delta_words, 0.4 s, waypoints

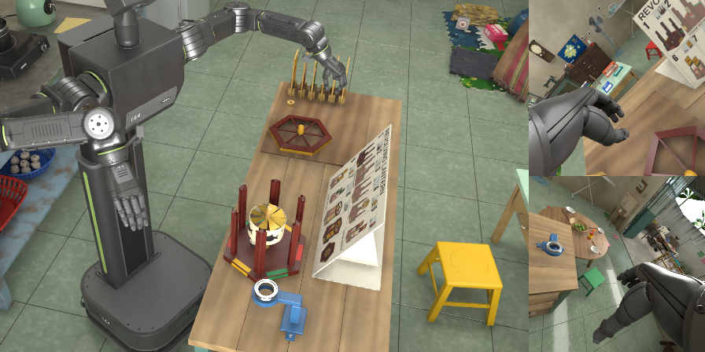R -237 902 872, 0 100 1, 53 0 -85, 81, tips 13 -10 103, 18 89 104, 3 90 105, -11 90 102, -24 88 86. L 287 1038 1598, 1 100 0, -96 1 29, 18, tips 13 -24 105, 20 -55 105, 5 -54 105, -9 -34 56, -18 -33 50. Base. Camera 2102, 4 67 74, 100 -6 0

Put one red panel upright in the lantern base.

R right 0t500500500 L right 37 up 2 away 167 ccw 4 open 1t500501500i500500500m500500500r500499499l500500500 B500500500
